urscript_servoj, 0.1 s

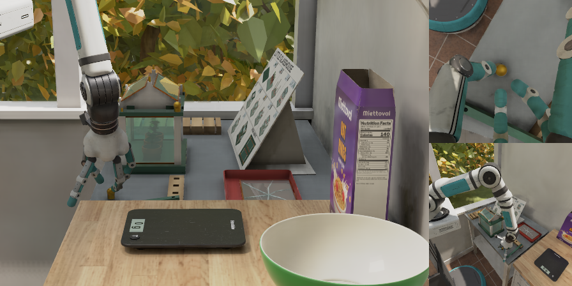R joints 34 62 102 29 32 -47, 450 -181 48, -3 34 -94, 97 -22 -12, 30, tips 0 -23 147, 108 -35 133, 13 19 147, -13 19 147, -113 -36 129. Torso joints 912. Base. Camera 809 -1714 594, -7 96 -28, 100 8 1
servoj([0.5903, 1.0761, 1.7867, 0.5120, 0.5647, -0.8192])
rq_move(207)
set_thumb([0.000, -0.023, 0.147])
set_index([0.108, -0.035, 0.133])
set_middle([0.013, 0.019, 0.147])
set_ring([-0.013, 0.019, 0.147])
set_little([-0.113, -0.036, 0.129])
set_torso([0.912])
set_base([0.000, 0.000, 0.0000])

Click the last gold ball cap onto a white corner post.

servoj([0.5885, 1.0841, 1.7845, 0.5190, 0.5592, -0.8255])
set_thumb([0.000, -0.023, 0.146])
set_index([0.112, -0.036, 0.129])
set_middle([0.014, 0.019, 0.147])
set_base([0.000, 0.000, -0.0001])
